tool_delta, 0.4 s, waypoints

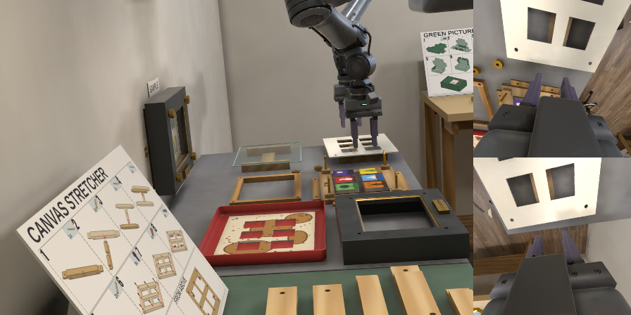R 322 402 2148, 0 100 0, -100 0 5, 40. L 310 402 1842, 0 100 0, 100 0 -6, 40. Base. Camera 1349, -2 22 98, 100 10 0

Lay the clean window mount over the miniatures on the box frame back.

R503500509 L500499510 B500501500
